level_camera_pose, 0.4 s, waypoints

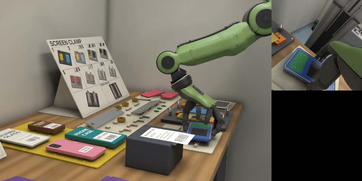R 204 312 977, 1 100 0, 96 -1 -26, 68, tips 15 4 124, 24 87 125, 6 87 125, -10 41 58. Base. Camera 345, 1 20 98, 100 -4 0
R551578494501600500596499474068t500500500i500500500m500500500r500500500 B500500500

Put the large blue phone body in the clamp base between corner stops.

R552574494496599513588509453053t501512500i500495500m500494499r500502498
